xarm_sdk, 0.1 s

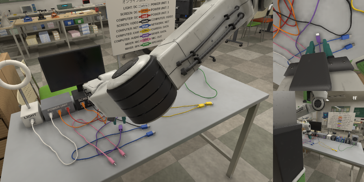R 603 281 860, 19 -8 -98, -39 -92 0, 31. Base. Camera 38 461 1371, 76 -37 -53, -48 -88 -7
arm.set_servo_cartesian([602.5, 280.8, 860.5, 179.8, -11.8, -22.9])
arm.set_gripper_position(280)
base.move(0.0, 0.0, 0.0)

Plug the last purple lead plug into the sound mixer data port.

arm.set_servo_cartesian([602.6, 281.0, 853.2, 179.9, -11.8, -22.9])
arm.set_gripper_position(234)
base.move(0.0, -0.2, 0.0)
